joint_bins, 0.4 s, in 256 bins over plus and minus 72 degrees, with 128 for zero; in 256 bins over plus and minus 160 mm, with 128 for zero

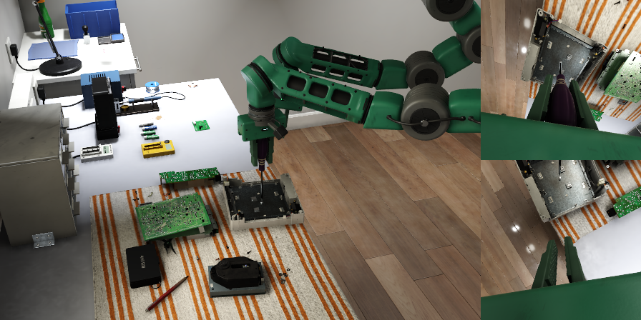R joints 21 -42 82 63 66 -117 128, 438 -285 110, 27 39 -88, 94 -29 15, 15. L joints -34 39 28 34 45 -126 -8, 531 -125 138, 0 0 -100, 100 6 0, 29. Torso joints 269. Camera 870 1030 893, -20 -83 -53, -97 25 -2

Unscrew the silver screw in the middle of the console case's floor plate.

128 128 128 128 128 128 128 36 128 132 119 134 129 126 43 1 128
